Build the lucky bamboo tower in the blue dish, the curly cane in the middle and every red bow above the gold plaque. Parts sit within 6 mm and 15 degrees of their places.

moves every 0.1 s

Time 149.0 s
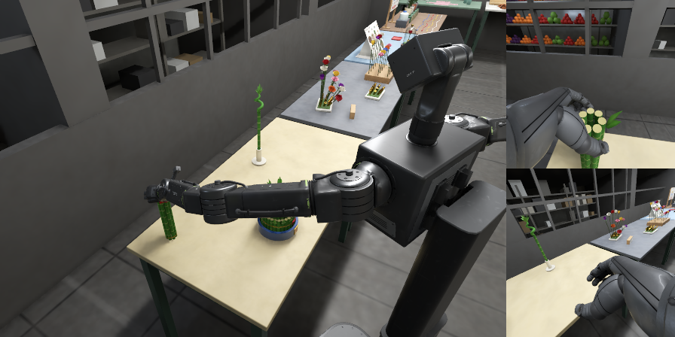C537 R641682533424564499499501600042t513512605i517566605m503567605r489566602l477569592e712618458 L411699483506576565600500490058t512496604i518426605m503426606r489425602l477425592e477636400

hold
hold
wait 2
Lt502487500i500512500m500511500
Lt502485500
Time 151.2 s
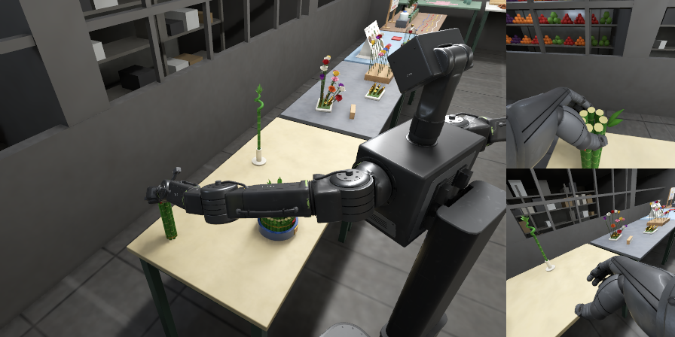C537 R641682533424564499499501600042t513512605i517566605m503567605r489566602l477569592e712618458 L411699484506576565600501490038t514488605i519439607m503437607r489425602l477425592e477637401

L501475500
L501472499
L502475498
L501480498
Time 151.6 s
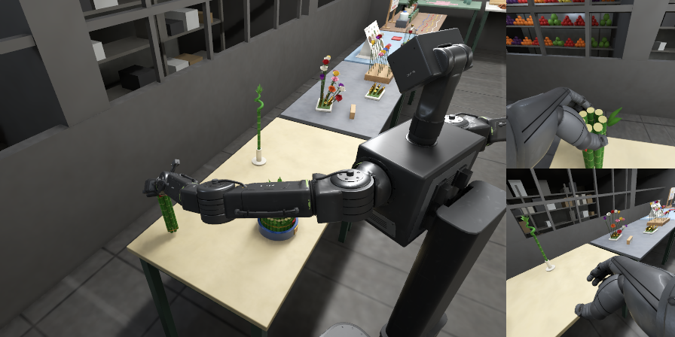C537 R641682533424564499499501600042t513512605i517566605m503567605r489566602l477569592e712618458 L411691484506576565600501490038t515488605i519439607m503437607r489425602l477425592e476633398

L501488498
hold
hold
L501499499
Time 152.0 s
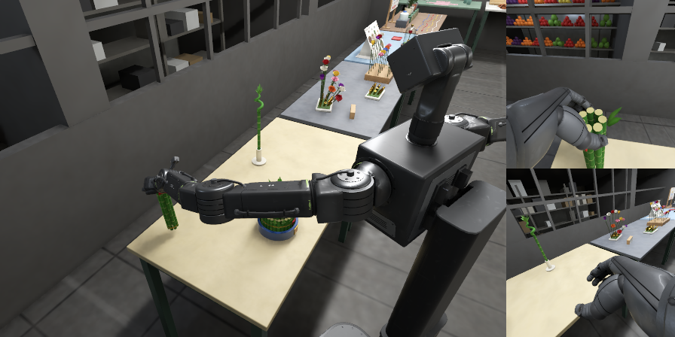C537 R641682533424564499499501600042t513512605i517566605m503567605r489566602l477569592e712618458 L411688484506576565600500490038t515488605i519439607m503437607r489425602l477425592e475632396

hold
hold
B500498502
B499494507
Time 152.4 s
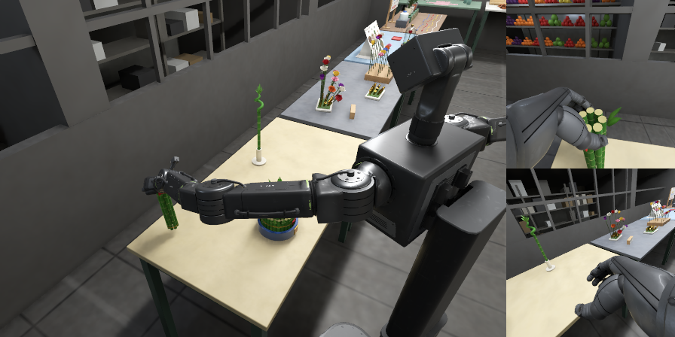C537 R640682533424565498498501600042t513512605i517566605m503567605r489566602l477569592e713618459 L411689483506576565600500491038t515488605i519439607m503437607r489425602l477425592e476632396

B497487515
B496480524
B495473532
B494467539
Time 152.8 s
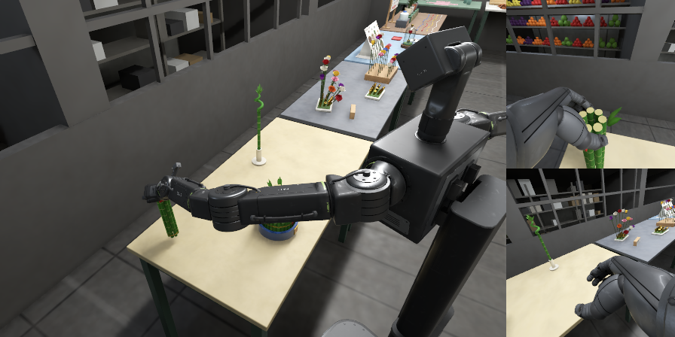C537 R639682540424565492490501600042t513512605i517566605m503567605r489566602l477569592e716618469 L415689471500576566600500499038t515488605i519439607m503437607r489425602l477425592e484632391

B493461546
B492456553
B491451559
B491446564
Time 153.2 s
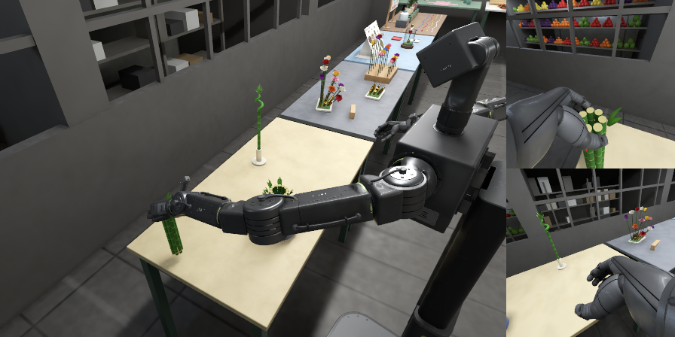C537 R634682553426565480474501597042t513512605i517566605m503567605r489566602l477569592e721618495 L424689448490575565599500516038t515488605i519439607m503437607r489425602l477425592e504632381

B491442568
B491439572
B490437575
B490435578
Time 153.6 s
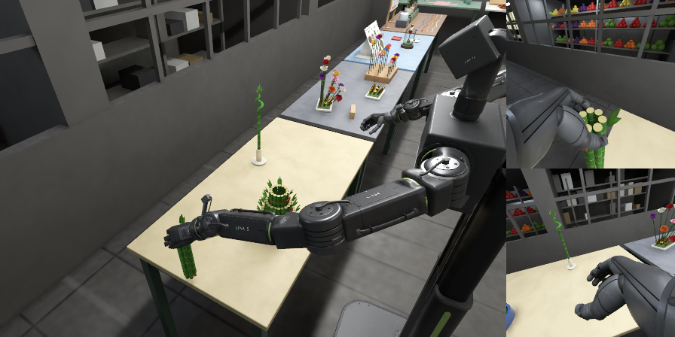C537 R624682570433565464453501588042t513512605i517566605m503567605r489566602l477569592e722618532 L442688421475576561593500537038t515488605i519439607m503437607r489425602l477425592e535632373

B490434579
B490434579
B490434578
B490435577
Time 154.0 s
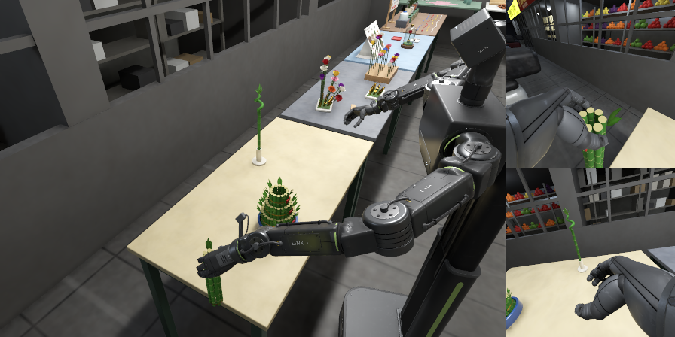C537 R609682585443564449433501575042t513512605i517566605m503567605r489566602l477569592e713618571 L468688397462576553581501558038t515488605i519439607m503437607r489425602l477425592e569632372

B491437575
B491440572
B491443567
B491447563
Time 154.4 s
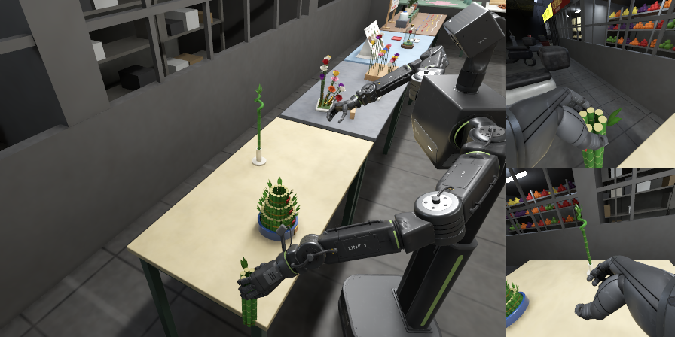C537 R592682595456564438419501559042t513512605i517566605m503567605r489566602l477569592e697618604 L496688381451576544567501574038t515488605i519439607m503437607r489425602l477425592e600632379

B492451558
B492457552
B493462545
B494468537
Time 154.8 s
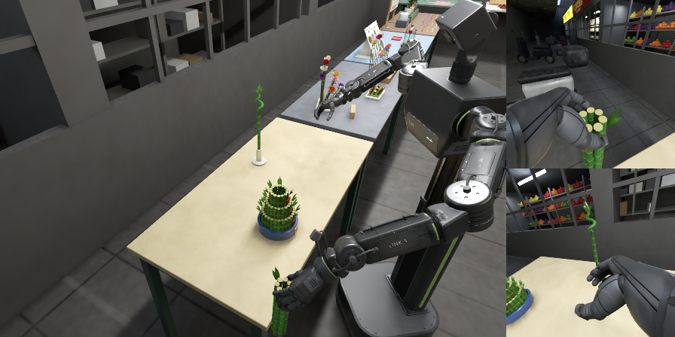C537 R580682599466564432411501546042t513512605i517566605m503567605r489566602l477569592e681618626 L517688374445576536555501584038t515488605i519439607m503437607r489425602l477425592e622632388

B495475530
B496482522
B498488514
B499495506
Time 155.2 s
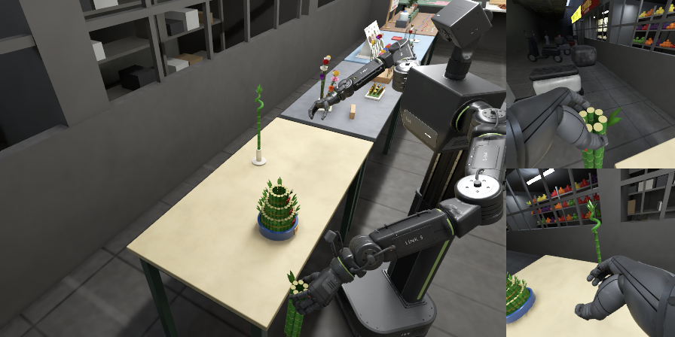C537 R575682601470564430408501540042t513512605i517566605m503567605r489566602l477569592e673618635 L525688372443576532550501587038t515488605i519439607m503437607r489425602l477425592e631632393

hold
hold
hold
hold
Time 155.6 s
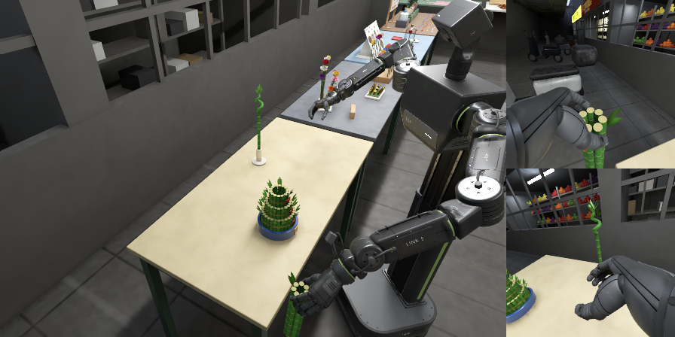C537 R575682600470565430409501540042t513512605i517566605m503567605r489566602l477569592e673618635 L525689371443576532550500587038t515488605i519439607m503437607r489425602l477425592e631632393

hold
L501489507500501500500
L501477514500502500500
L500462523500503500500
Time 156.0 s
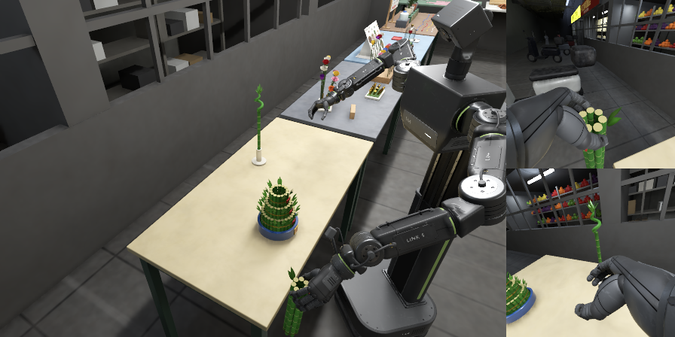C537 R575682600470565430409501540042t513512605i517566605m503567605r489566602l477569592e673618635 L525685374444576533551500586038t515488605i519439607m503437607r489425602l477425592e632630392

L500450531499505500500
L500443535499506499500
L499439538499506499500e510472493
L499438539500507499500
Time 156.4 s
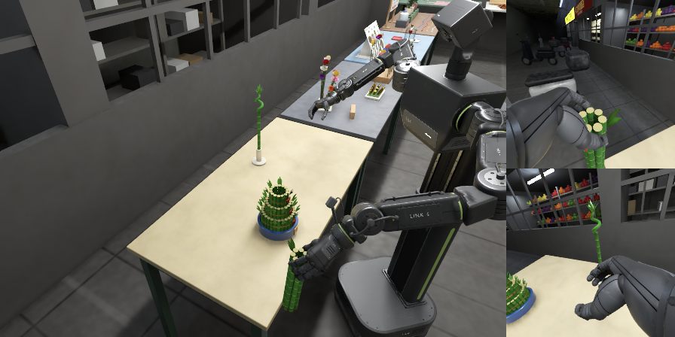C537 R575682600470564430409501540042t513512605i517566605m503567605r489566602l477569592e673618635 L524667384446576535555501583038t515488605i519439607m503437607r489425602l477425592e636624390

L499438539500507499500
L500439539500508499500
L500439541499508499500
L500442545499509499500
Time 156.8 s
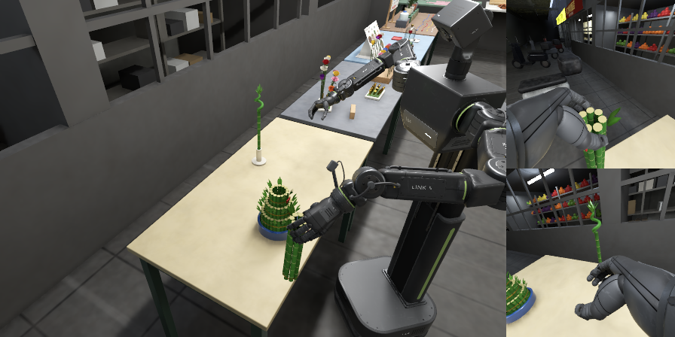C537 R575682600470564430409501540042t513512605i517566605m503567605r489566602l477569592e673618635 L524648397449577539562501579038t515488605i519439607m503437607r489425602l477425592e636616389

L499446549499509499500e494476506
L498453555499509500500e491477508
L498461560499508500500
L498472565499508499500
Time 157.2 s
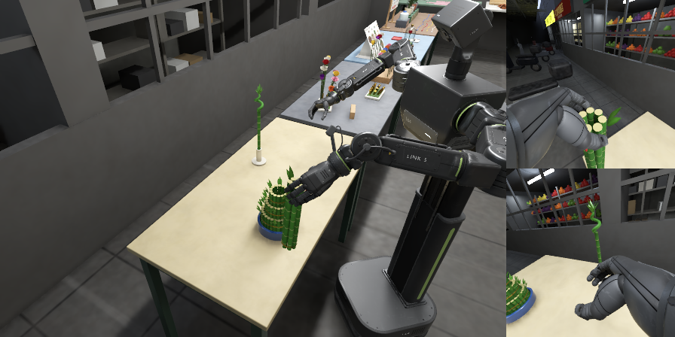C537 R575682600470564430409501540042t513512605i517566605m503567605r489566602l477569592e673618635 L524633414453578542569502573038t515488605i519439607m503437607r489425602l477425592e633609392

L498480569499508499500
L498489570499508499500e478489516
L498494571499508500500e477490518
L498498572499508500500e476490520
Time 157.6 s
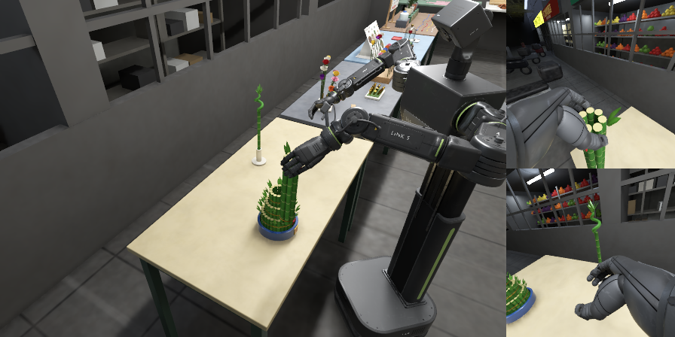C537 R575682600470565430409501540042t513512605i517566605m503567605r489566602l477569592e673618635 L523630437458579545575502567038t515488605i519439607m503437607r489425602l477425592e627605397

L498500572500508500500e473492523
L498502572500508499500e472492526
L498505572499508499500
L498509571499508499500
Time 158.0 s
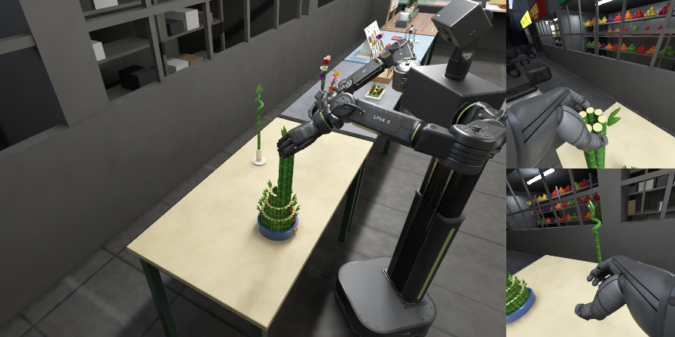C537 R575682600470564430409501540042t513512605i517566605m503567605r489566602l477569592e673618635 L522631460463580547580502560038t515488605i519439607m503437607r489425602l477425592e618603405

L498512570499507500500
L498515568500506500500e471500535
L498516564500506500500
L499517556500505500500
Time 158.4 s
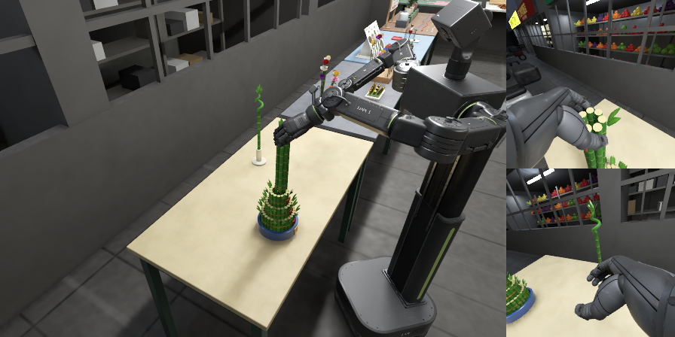C537 R575682601470564430409501540042t513512605i517566605m503567605r489566602l477569592e673617635 L521635481466580549584502554038t515488605i519439607m503437607r489425602l477425592e609603416

L500515546499504500500
L501512534500503500500
L501509524
hold
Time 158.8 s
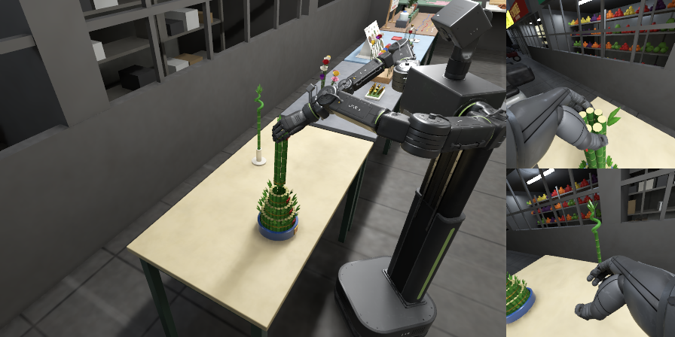C537 R575682601470564430409501540042t513512605i517566605m503567605r489566602l477569592e673618635 L521639493468581550586502552038t515488605i519439607m503437607r489425602l477425592e604605423

L502503506
hold
hold
hold
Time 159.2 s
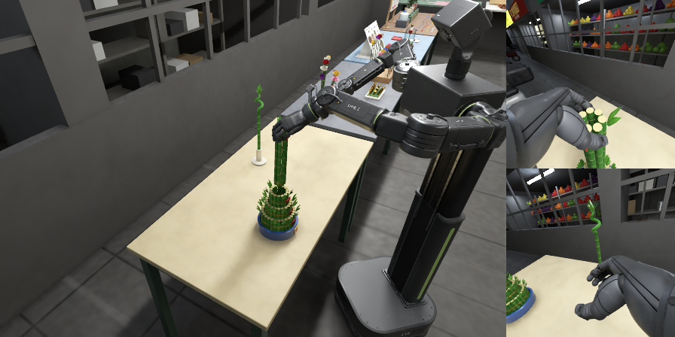C537 R575682601470564430409501540042t513512605i517566605m503567605r489566602l477569592e673618635 L521640494468580550586502551038t515488605i519439607m503437607r489425602l477425592e603605424

hold
hold
hold
L502499498
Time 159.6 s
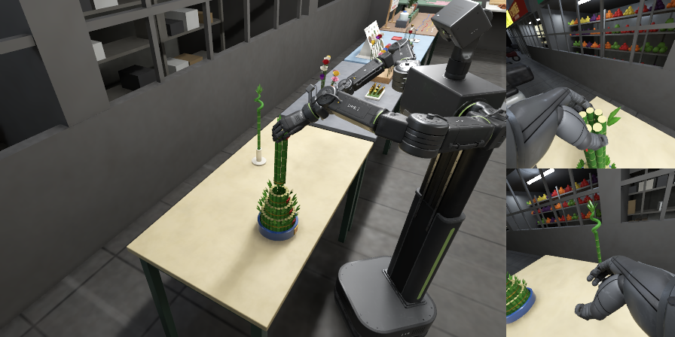C537 R575682601470564430409501540042t513512605i517566605m503567605r489566602l477569592e673618635 L521640494468580550586502551038t515488605i519439607m503437607r489425602l477425592e603605424

hold
hold
hold
L502508499499501501500
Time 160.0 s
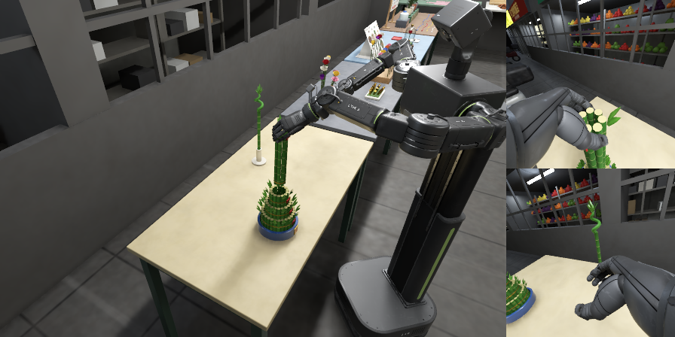C537 R575682601470564430409501540042t513512605i517566605m503567605r489566602l477569592e673618635 L521640493468580550586502551038t515488605i519439607m503437607r489425602l477425592e603605424

L502517499498502501500e499504500
L502521499
L502519499
L502513499
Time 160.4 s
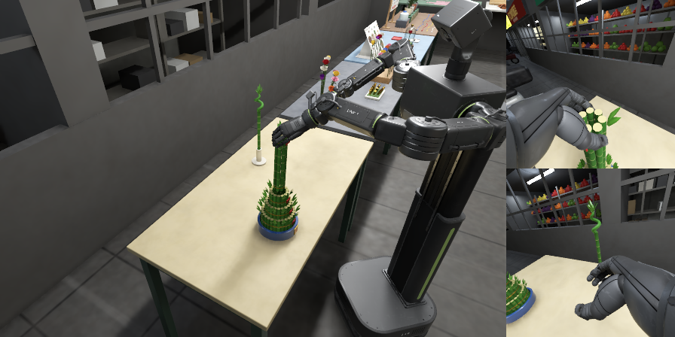C537 R575682601470564430409501540042t513512605i517566605m503567605r489566602l477569592e673618635 L521645493468581549587504550038t515488605i519439607m503437607r489425602l477425592e603607424

hold
hold
hold
hold
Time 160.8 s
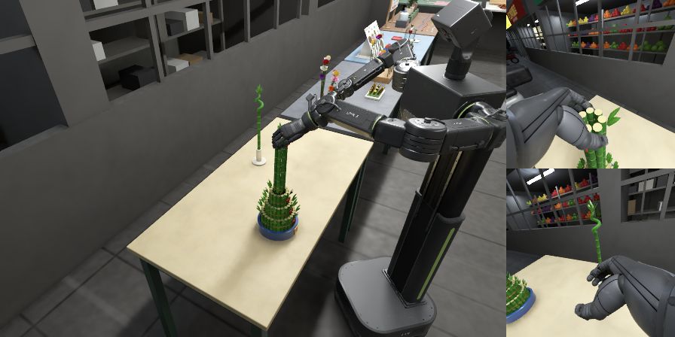C537 R575682601470564430409501540042t513512605i517566605m503567605r489566602l477569592e673618635 L521647493468581549587504550038t515488605i519439607m503437607r489425602l477425592e603608424

L502500499
hold
L503501499
hold
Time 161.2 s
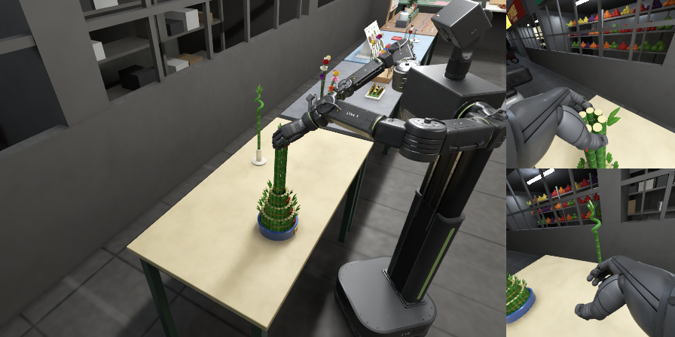C537 R575682601470564430409501540042t513512605i517566605m503567605r489566602l477569592e673618635 L522647493468581549587504550038t515488605i519439607m503437607r489425602l477425592e603608424

L503501499
L502502499
L502504499
L502505499
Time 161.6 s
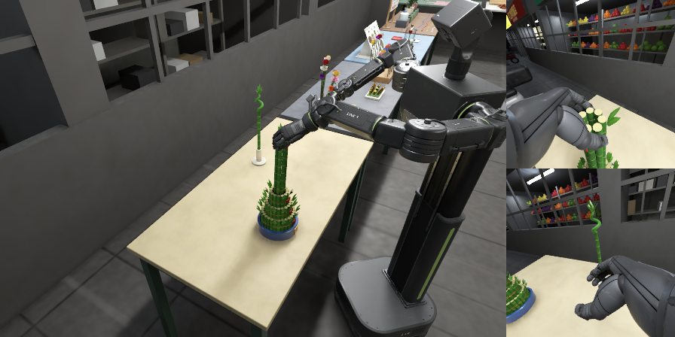C537 R575682601470564430409501540042t513512605i517566605m503567605r489566602l477569592e673618635 L522648493468581549587504550038t515488605i519439607m503437607r489425602l477425592e603609424

L502506499
L502507499
L502508499
L502507499
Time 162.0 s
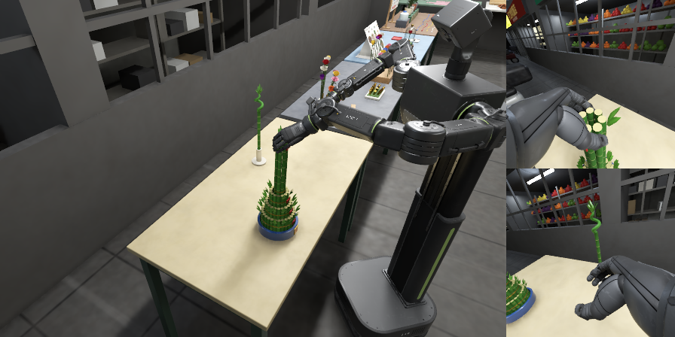C537 R575682601470564430409501540042t513512605i517566605m503567605r489566602l477569592e673618635 L522650493468581549587504550038t515488605i519439607m503437607r489425602l477425592e603610423

L501505499
hold
hold
hold
hold
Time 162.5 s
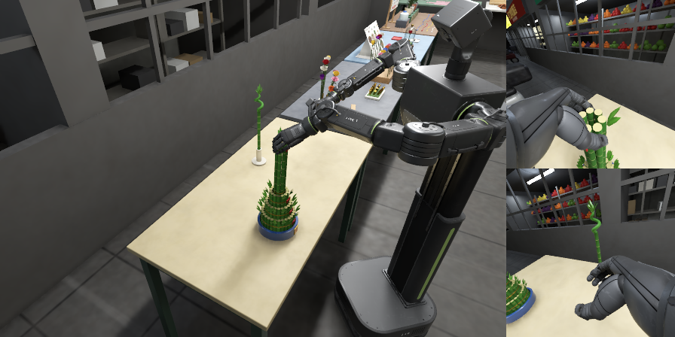C537 R575682601470564430409501540042t513512605i517566605m503567605r489566602l477569592e673618635 L522651493468581549587504550038t515488605i519439607m503437607r489425602l477425592e603611423

L502510500
L501522501499500499500
L501534501e496516504
L500541500e496521504
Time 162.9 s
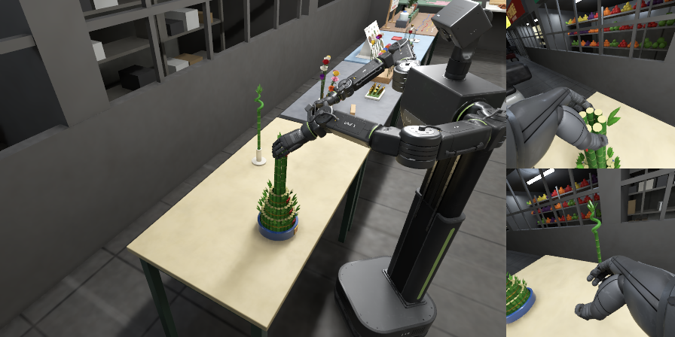C537 R575682601470564430409501540042t513512605i517566605m503567605r489566602l477569592e673618635 L522658493469582549587503550038t515488605i519439607m503437607r489425602l477425592e602613424

L501544500e497523503
L502546500e498524504
L502547499e498526504
L502547499e499527504
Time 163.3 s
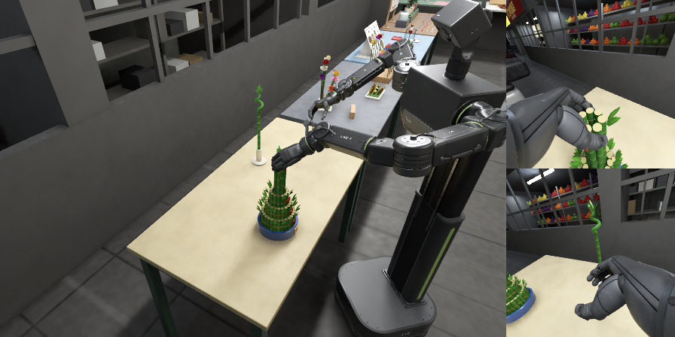C537 R575682601470564430409501540042t513512605i517566605m503567605r489566602l477569592e673618635 L521673493469582548587503550038t515488605i519439607m503437607r489425602l477425592e601621425

L502547499e499527505
L502546499e499528507
L502543499e500525506
L502539500e501524506
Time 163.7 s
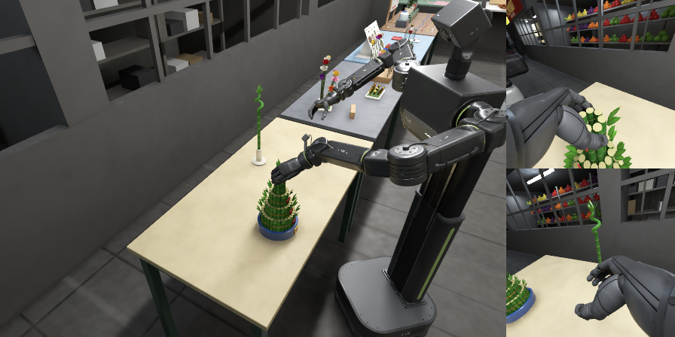C537 R575682601470564430409501540042t513512605i517566605m503567605r489566602l477569592e673617635 L521687493469582548587503550038t515488605i519439607m503437607r489425602l477425592e601630427

L502533500e501521506
L501527499e501516505
L501521499e501511504
L502516499
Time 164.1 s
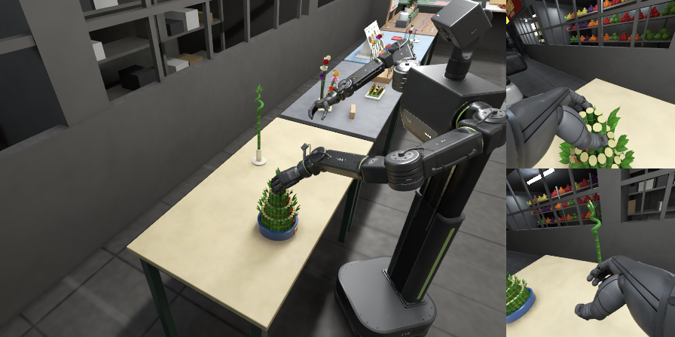C537 R575682601470564430409501540042t513512605i517566605m503567605r489566602l477569592e673618635 L521696493469582549587503550038t515488605i519439607m503437607r489425602l477425592e601635429

hold
L502505499
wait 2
Lt500488498i500506499m500507498
Lt500496500i500502500m500502500l500499500
Lt500501500i500499500m500499500
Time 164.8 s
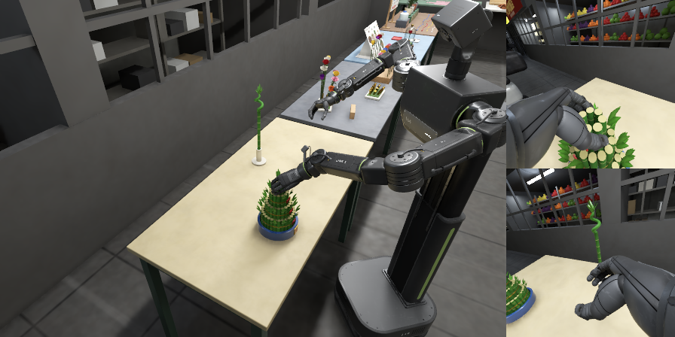C537 R575682601470564430409501540042t513512605i517566605m503567605r489566602l477569592e673618635 L522697493469582549587503550039t516489605i519439607m503436608r489425602l477424591e601637429

Lt500501500i500498500m500498500r500498500
Lt500501500i500498500m500498500r500497500l500498499
Lt499502500i500498500m500498500r500496500l500497499
Lt499505500i499494499m500494499r500494500l500495498
Lt498510499i499486498m500489498r500492500l500492496
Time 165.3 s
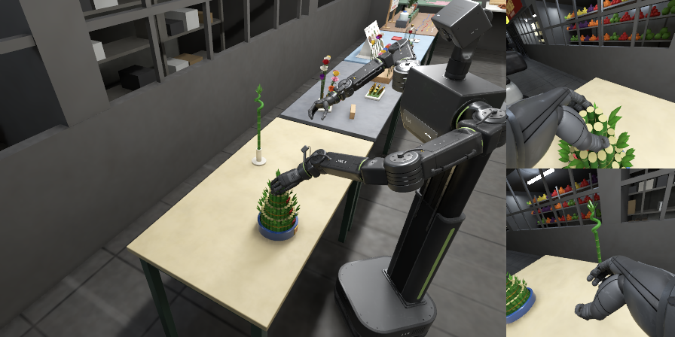C537 R575682601470564430409501540042t513512605i517566605m503567605r489566602l477569592e673618635 L522698493469582548587503550046t515492605i519435607m503433607r489421602l477421590e601637429

Lt498513499i499485498m500487498r500490500l500492496
Lt498509499i499490499m501492498r500492500
Lt499503500m501497499r500497500l499496498
Lt499498500r500501500l499500500
